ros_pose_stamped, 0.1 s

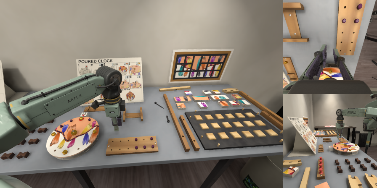R 616 106 942, 0 1 -100, -100 -5 0, 20. Base. Camera 245 -2 1363, 83 -2 -55, -2 -100 0
pose: {position: {x: 0.6163, y: 0.1057, z: 0.9418}, orientation: {x: -0.725, y: 0.689, z: 0.002, w: 0.004}}
gripper: {position: 0.0199}
base: {forward: 0.0000, left: 0.0000, turn_left: 0.000}

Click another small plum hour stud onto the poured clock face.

pose: {position: {x: 0.5943, y: 0.0531, z: 0.9418}, orientation: {x: -0.725, y: 0.689, z: 0.001, w: -0.001}}
